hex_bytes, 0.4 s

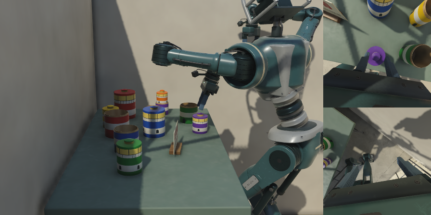R 473 267 2122, 0 100 0, 67 0 74, 110. L 177 476 1750, -35 94 -1, -4 -1 100, 43. Base. Camera 602, 0 27 96, 100 0 0

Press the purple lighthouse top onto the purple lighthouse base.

8008008008008008000007C77F88998008008009AC800800800
